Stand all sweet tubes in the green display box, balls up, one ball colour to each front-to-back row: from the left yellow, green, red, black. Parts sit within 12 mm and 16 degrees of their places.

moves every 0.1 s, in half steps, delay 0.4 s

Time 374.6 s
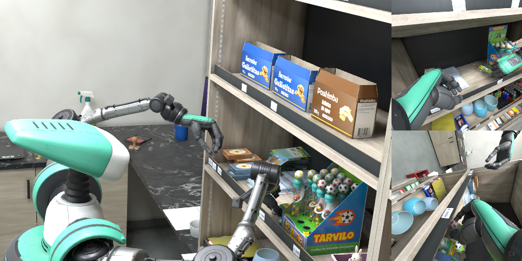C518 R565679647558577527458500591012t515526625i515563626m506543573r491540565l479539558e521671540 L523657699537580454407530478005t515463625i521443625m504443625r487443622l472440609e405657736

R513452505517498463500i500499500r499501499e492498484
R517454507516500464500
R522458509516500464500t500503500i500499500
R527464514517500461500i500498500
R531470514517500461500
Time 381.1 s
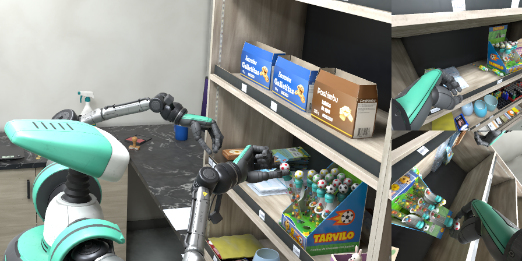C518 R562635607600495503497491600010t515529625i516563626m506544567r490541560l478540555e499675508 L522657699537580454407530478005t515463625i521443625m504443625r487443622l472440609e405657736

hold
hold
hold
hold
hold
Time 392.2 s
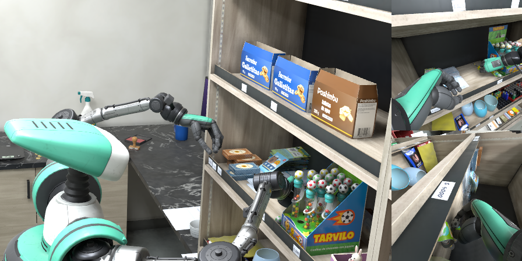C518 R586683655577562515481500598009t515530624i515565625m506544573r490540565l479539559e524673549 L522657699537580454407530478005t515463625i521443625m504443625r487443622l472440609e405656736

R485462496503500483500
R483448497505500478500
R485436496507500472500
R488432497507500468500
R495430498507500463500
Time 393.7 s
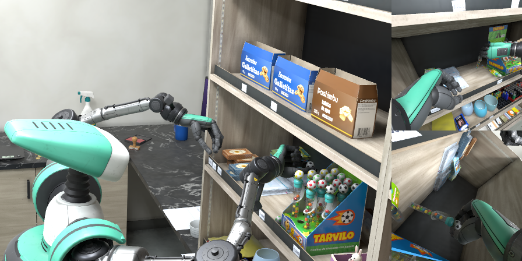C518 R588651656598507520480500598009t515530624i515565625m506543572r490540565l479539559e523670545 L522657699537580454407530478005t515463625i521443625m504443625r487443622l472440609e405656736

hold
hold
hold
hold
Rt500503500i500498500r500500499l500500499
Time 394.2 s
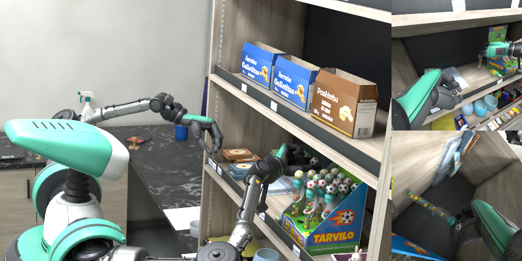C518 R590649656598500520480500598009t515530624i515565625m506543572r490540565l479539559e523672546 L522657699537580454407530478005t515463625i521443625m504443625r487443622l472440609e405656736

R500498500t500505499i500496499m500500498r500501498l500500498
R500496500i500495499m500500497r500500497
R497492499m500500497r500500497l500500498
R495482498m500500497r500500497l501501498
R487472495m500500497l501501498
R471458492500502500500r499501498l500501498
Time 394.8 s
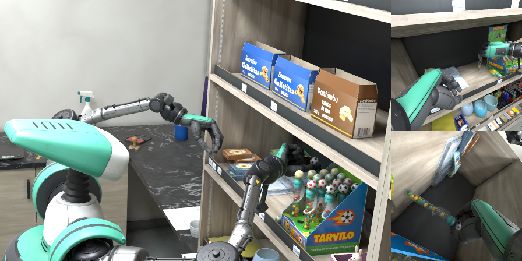C518 R590649656598500520480500598007t515532624i515564625m506544571r490541564l479539557e523672546 L522657699537580454407530478005t515463625i521443625m504443625r487443622l472440609e405656736

R451448486
R430442480499504503500
R417448476500506504500e485466478
R405462475503506505500t501505499m500501499r500501499e484470477
R397476472504508505500t500506499i501494499m500501498l500500499e485478474
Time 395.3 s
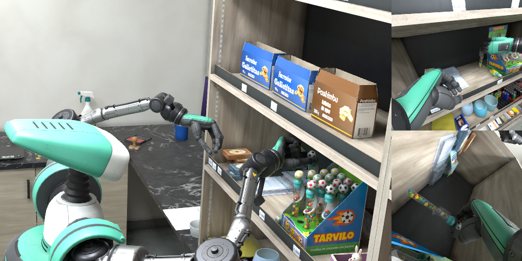C518 R586642655598500519481500598007t515532624i515564625m506544567r490541560l479541554e523669546 L523657699537580454407530478005t515463625i521443625m504443625r487443622l472440609e405657736

R394488469505508502500t500508498i501493498r500501498l500501498e487486477
R398492465505508502500t500509498i501491498m500500498r500501498e485486474
R425498452505508502500t501510497i502490497m500500498r500501498l500501498
R459498433505508502500t501511497i502490497
R494500414503508501500r500501499
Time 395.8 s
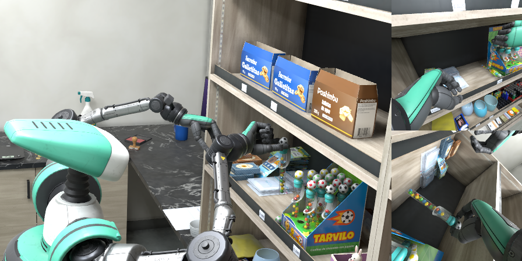C518 R564633648599503514486498599007t515532624i515564625m506545566r490542559l478541553e519662540 L522657699537580454407530478005t515463625i521443625m504443625r487443622l472440609e405656736

R515500402501506502500t501511497i501489497
R523500396501506502500m500501499
R524500397501506502500
R523500400500506500500t501509497i501491497
R523500405500506500500t501511497i501489497
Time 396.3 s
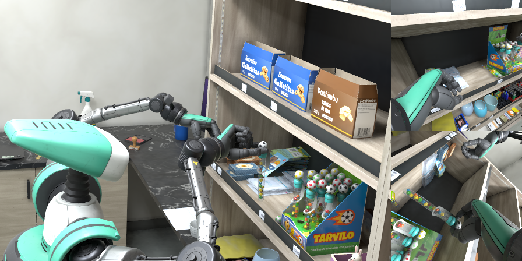C518 R551632632600503508492494600006t515533624i516563625m507545563r490543556l478542551e514663529 L522657699537580454407530478005t515463625i521443625m504443625r487443622l472440609e405657736

R522500412t501507498i501493498
R522500425t501504499i501496499m500499501
R517500443501502502500m500499502r500499501l501499501
R510500462r500499502
R506500481m500500502l501499502
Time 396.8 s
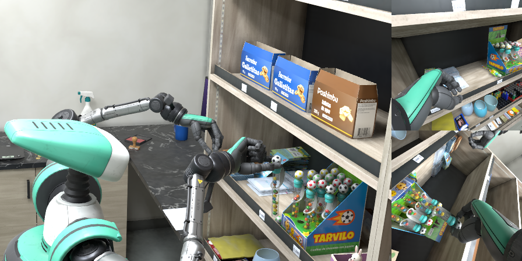C518 R557632606600503504497494600007t515533624i515563625m507546563r490543556l478542551e501671510 L522657699537580454407530478005t515463625i521443625m504443625r487443622l472440609e405657736

hold
hold
hold
hold
hold
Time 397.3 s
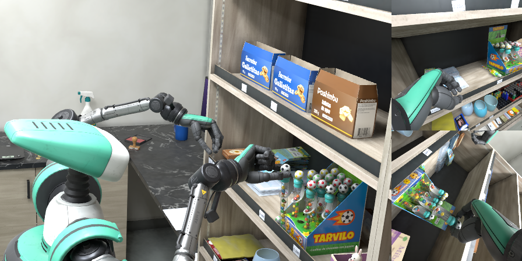C518 R561632595600503503497493600007t515532624i516564625m507545565r490542558l478541553e492675502 L522657699537580454407530478005t515463625i521443625m504443625r487443622l472440609e405657736

R498502501499500489500t500504499i500496499m500499501r500499501
R496508502498502479500t500503499m500499502l500500501
R496514502496502469500
R498514501494502465500r500500501
R506514504494500465500m500500501
R514512506494500470500
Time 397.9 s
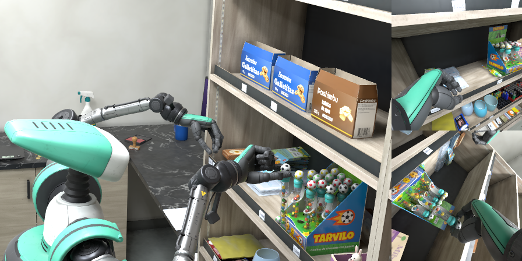C518 R561632596600499503497494600007t515532624i515564625m507544566r490542559l478541553e492675502 L522657699537580454407530478005t515463625i521443625m504443625r487443622l472440609e405657736

R527510509496500482500
R532506511
R524502508
R511502504
hold
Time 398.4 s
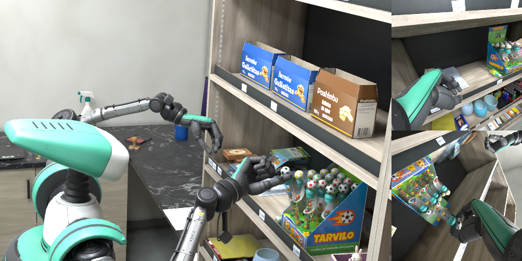C518 R562635597596472502497499600007t515532624i515564625m507543567r490542560l478541554e487679499 L522656699537580454407530478005t515463625i521443625m504443625r487443622l472440609e405657736

hold
hold
hold
hold
hold
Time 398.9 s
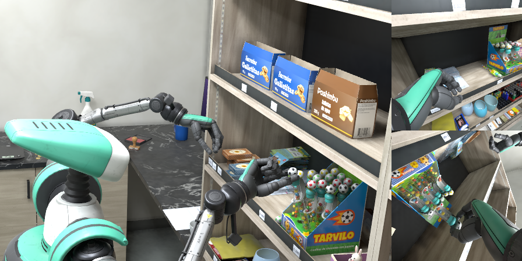C518 R566635598596471502497499600007t515532624i515564625m507543567r490542560l478541554e490679501 L522657699537580454407530478005t515463625i521443625m504443625r487443622l472440609e405657736

hold
hold
hold
R500504496
R501510493
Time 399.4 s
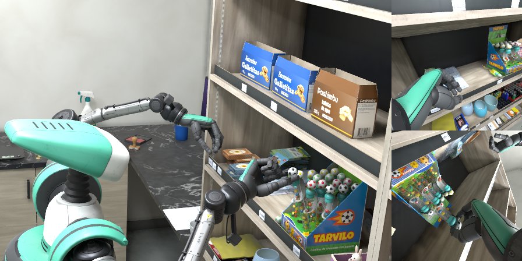C518 R566635598596471502497499600007t515532624i515564625m507543567r490542560l478541554e490679500 L522657699537580454407530478005t515463625i521443625m504443625r487443622l472440609e405657736

R500514496
R499514498
R500514500
R500514500
R498514501
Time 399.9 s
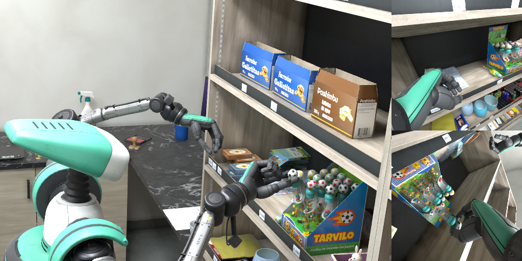C518 R566637597596471502497499600007t515532624i515564625m507543567r490542560l478541554e488679500 L522657699537580454407530478005t515463625i521443625m504443625r487443622l472440609e405657736

R497514499
hold
hold
R500500500
hold
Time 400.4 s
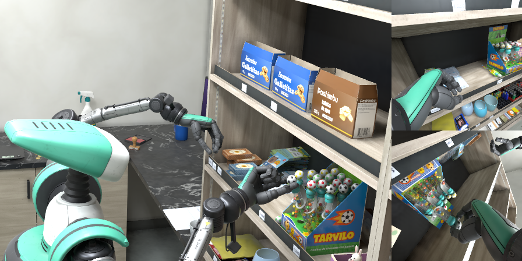C518 R566640597596471502497499600007t515532624i515564625m507543567r490542560l478541554e487680499 L522657699537580454407530478005t515463625i521443625m504443625r487443622l472440609e405657736

hold
hold
hold
R509496500497498508500
R519492502495494518500
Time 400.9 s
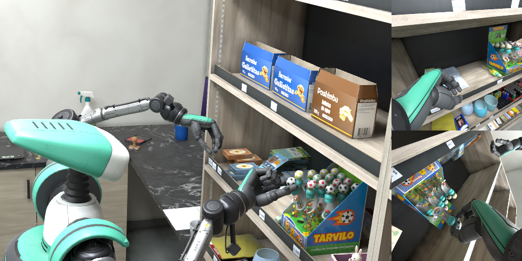C518 R566641597596471502497499600007t515532624i515564625m507543567r490542560l478541554e486680499 L522657699537580454407530478005t515463625i521443625m504443625r487443622l472440609e405657736

R526488503493490526500
R528490502492484529500
R525492501488476526500e509486509
R520494499489468519500
R514492497488464512500t499503499l501499501
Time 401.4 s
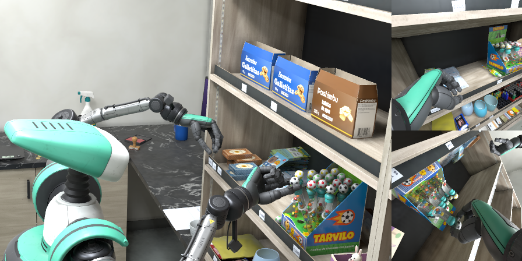C518 R568641597598479505495501600007t515532624i515564625m507543567r490542560l478541554e488679500 L522657699537580454407530478005t515463625i521443625m504443625r487443622l472440609e405657736

R514498497488462512500
R515496499488462512500
R515496499490462512500
R515498499489462510500
R516500501489462510500
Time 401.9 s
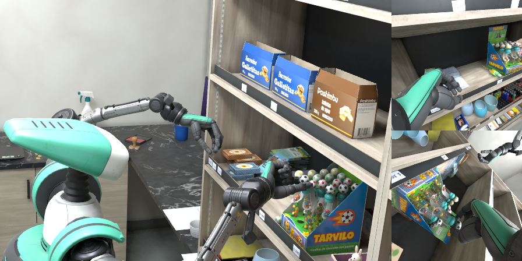C518 R574640598596497529471508595007t515532624i515564625m507543567r490542560l479540555e491677502 L522657699538580454407531478005t515463625i521443625m504443625r487443622l472440609e405656736

R518504500490462512500
R519512502490466512500e541486538 Le500502500
R520522504489474514500
R518526505490484516500
R513524505494492514500
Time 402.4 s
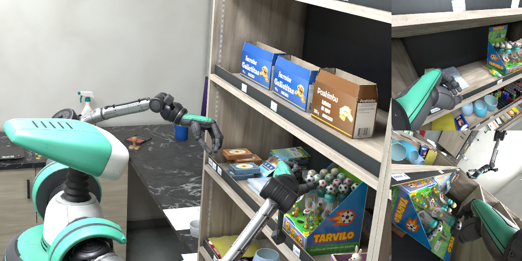C518 R577640599580510558441512580007t515532624i515564625m507543567r490541560l479540555e499676507 L522657699538580454407530478005t515463625i521443625m504443625r487443622l472440609e405656736

R510518502495498509500i500497500
Rt500501500i500499500
Rt500499500i500501500
Rt500498500
Rt500498500i500502500
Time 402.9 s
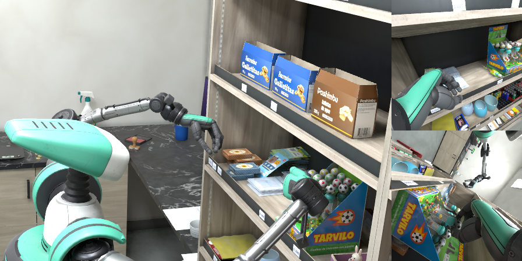C518 R581646600567523570426509567007t514532624i515564625m507543567r490541560l479540555e507674516 L523657699537580454407530478005t515463625i521443625m504443625r487443622l472440609e405656736

Rt500498500
hold
hold
Rt500498500m500500501r500500501l500500501
R500496500m500499503r500500502l500500502
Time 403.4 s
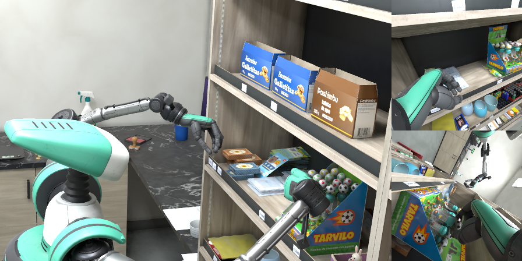C518 R582647600567525570427509567010t514530624i515566625m507544568r490541560l479540555e508674516 L522657699537580454407530478005t515463625i521443625m504443625r487443622l472440609e405656736

R500494500t501498500i500501500m500499504l500500503
Rr500500502l500500502
Rt501499501m500500502r500500502l500500502
R500498500m500500502
Rt500499500r500500502
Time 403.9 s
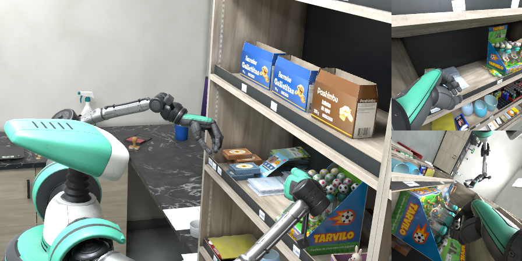C518 R582646600567525570427509567012t514528624i515567625m507543569r490541562l479540556e508673516 L522657699537580454407530478005t515463625i521443625m504443625r487443622l472440609e405656736

Rm499501502l500500501
Rr500499501
Rr500499501
hold
hold
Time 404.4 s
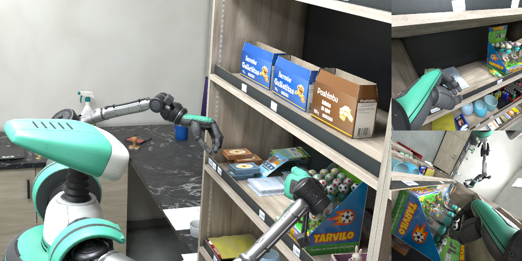C518 R582646600567525570427509567014t515526624i515568625m507542573r490541564l478540559e508673516 L522657699537580454407530478005t515463625i521443625m504443625r487443622l472440609e405656736

R493498495r500500501
R487494486
R477488480501502502500
R471484476501506502500t500498500i500502500
R467478487504514503500
R467474500507524505500
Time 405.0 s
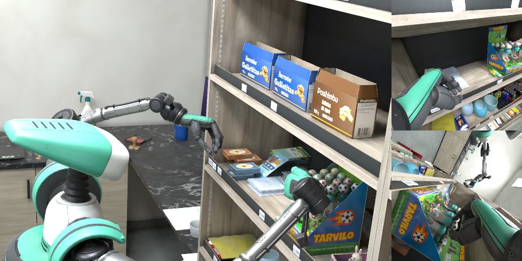C518 R581646600567525570427509567015t515526624i515568625m506543574r490540566l478540559e508673516 L522657699537580454407530478005t515463625i521443625m504443625r487443622l472440609e405656736

R466474517508532507500
R465476528509536509500
R463484551505532511500
R460492573501528511500e504476509
R455502595497524512500e518464524
